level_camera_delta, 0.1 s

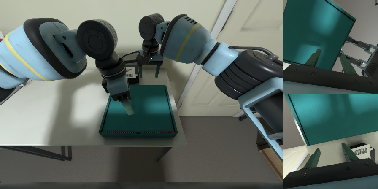R 36 301 394, 0 100 0, -100 0 0, 69. L -46 277 199, 22 97 -14, 20 -18 -96, 64. Base. Head 0 49. Camera 422, 0 75 66, 100 0 0

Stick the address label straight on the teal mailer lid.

R506491494500500500495 L482491518493490491496
